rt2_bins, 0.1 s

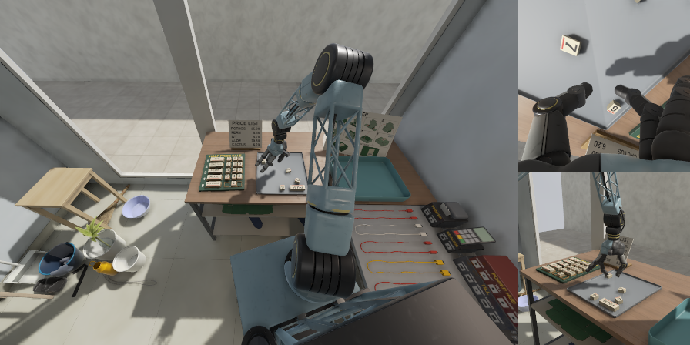R 704 -140 76, 0 3 -100, -25 97 3, 39, tips 0 -32 176, 30 122 159, 0 30 178, -30 123 158. Camera 12 182 908, 60 -18 -78, -29 -96 0

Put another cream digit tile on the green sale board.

0 118 112 128 129 128 111 190 128 128 128 128 128 128 128 128 128 128 128 128
